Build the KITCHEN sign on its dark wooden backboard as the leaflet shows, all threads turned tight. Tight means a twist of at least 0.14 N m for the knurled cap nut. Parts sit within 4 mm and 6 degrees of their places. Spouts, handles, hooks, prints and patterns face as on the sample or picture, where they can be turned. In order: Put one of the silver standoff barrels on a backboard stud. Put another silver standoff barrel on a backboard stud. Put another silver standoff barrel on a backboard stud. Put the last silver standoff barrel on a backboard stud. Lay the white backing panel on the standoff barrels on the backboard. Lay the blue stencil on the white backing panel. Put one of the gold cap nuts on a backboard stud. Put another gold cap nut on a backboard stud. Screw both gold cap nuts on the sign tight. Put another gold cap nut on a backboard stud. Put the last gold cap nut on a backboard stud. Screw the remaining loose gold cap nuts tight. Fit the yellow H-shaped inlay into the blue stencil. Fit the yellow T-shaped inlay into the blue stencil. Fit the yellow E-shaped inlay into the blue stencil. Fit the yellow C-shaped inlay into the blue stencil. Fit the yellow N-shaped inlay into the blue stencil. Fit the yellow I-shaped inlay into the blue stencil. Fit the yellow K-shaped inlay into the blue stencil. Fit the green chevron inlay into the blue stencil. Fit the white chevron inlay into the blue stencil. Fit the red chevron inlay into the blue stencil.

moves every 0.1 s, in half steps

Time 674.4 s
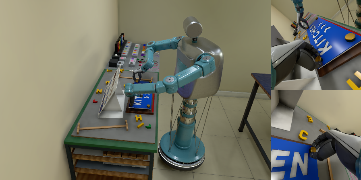C530 R511730688497600501418497557022t513527624i525563626m506564626e548667743 L498730591499600503497503400022t517472624i524435625m507435625e561666552

R498502500502440498500t500499500i500502500m500502500 L502502500500446498500t500501500i500498500m500498500
R500502500502418498500t501498500i500503500m500502500e538460559 L502502500500424500500t500501500i500497500m500497500
R500500502500406500500t501494500i500508500m500508500 L504502500500414500500t500506500i500494500m500494500
R500500504500412500500t501493500 L502500502502420500500t499506500m500495500
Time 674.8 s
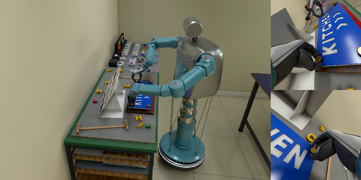C530 R511730688497600500400497506028t514524624i524567626m507567626e555660754 L499730591499600501545502411028t516474624i524431625m507431625e570666538

R500500504500420500500t501496500m500505500 L502498504502428500500
R500502502500424500500t501500500m500501499 L500500502502432500500e516488476
R500500502500426498500 L500500502502432500500
R500500500498426498500e507464511 L500500502500432500500
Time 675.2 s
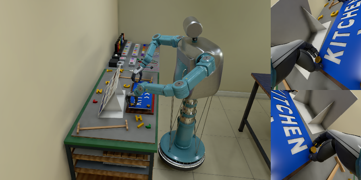C530 R511730688497600499409497458037t515520624i524572626m507572625e562655762 L499730591498600502578503438035t515479624i524428625m507428625e573664533

R498500500498428500500 L498498500500434502500
R498498500498438500500 L498500500500442502500
R500498500500448500500 L498500498500450502500
R498500500500452500500 L498498500500456500500
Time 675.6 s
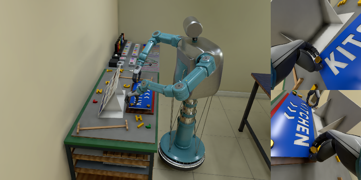C530 R511730688499600498442497419036t515521624i524572626m507572625e560648761 L499730591497600500598503481036t515479624i524428625m507428625e574668534

R498502500500452500500 L500500500500456500500
R498500498500446500500e489520489 L500500500500452500500
R502500498500438500500e491538489 L500500500500444500500
R502500500500432500500e486544483 L498500502500440500500
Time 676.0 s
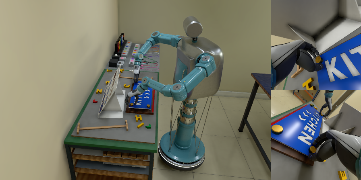C530 R510730688500600498471498404036t515521624i524572626m507572625e558650759 L499730591497600500599503511036t515479624i524428625m507428625e572672540

R500500500500420500500 L500502502500430500500
R500500498500404500500 L498500500500416500500e466518571
R500498498498394500500 L500500500498404500500
R500500498500390500500 L498500500498400500500
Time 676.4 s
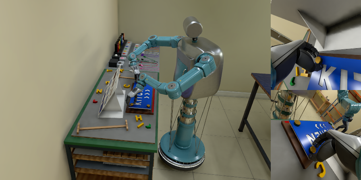C530 R511730688501600497541497409036t515521624i524572626m507572625e549656749 L499730591497600498573503569036t515479624i524428625m507428625e566677553

R500502500502390500500e438510411 L500502502498410500500
R500500500502390500500 L502500502500428498500
R500500500502400500500 L502500500500452498500
R500500500502418502500e468490435
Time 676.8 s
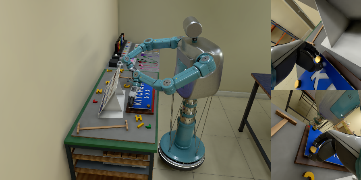C530 R511730688504600498593496462036t515521624i524572626m507572625e538659732 L499730592499600497528503596036t515479624i524428625m507428625e561678569

R498500502502446502500 L500500500498496500500
R498498502502474502500
R500502502 L500502502500500500500
hold
